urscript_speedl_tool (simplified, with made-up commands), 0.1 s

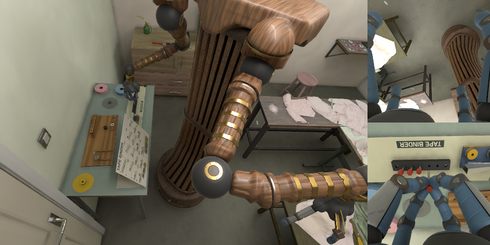R -295 1200 1134, 0 100 0, -69 0 -72, 7, tips 0 -12 178, 14 0 178, 0 14 179, -13 0 178. L 535 737 191, 0 100 0, -91 0 -42, 195, tips 0 110 179, 110 0 179, 0 -110 179, -110 0 179. Base. Camera 1339, 8 79 60, 100 -10 0

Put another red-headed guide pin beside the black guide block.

right: speedl(in_tool([0.006, 0.003, 0.011, -0.10, 0.05, 0.00]), a=5)
right: rq_move(255)
right: set_thumb([0.000, 0.000, 0.000])
right: set_index([0.000, 0.000, 0.000])
right: set_middle([0.000, 0.000, 0.000])
right: set_ring([0.000, 0.000, 0.000])
left: speedl(in_tool([0.000, 0.000, 0.000, 0.00, 0.00, 0.00]), a=5)
left: rq_move(0)
left: set_thumb([0.000, 0.000, 0.000])
left: set_index([0.000, 0.000, 0.000])
left: set_middle([0.000, 0.000, 0.000])
left: set_ring([0.000, 0.000, 0.000])
set_base([0.000, 0.000, 0.00])
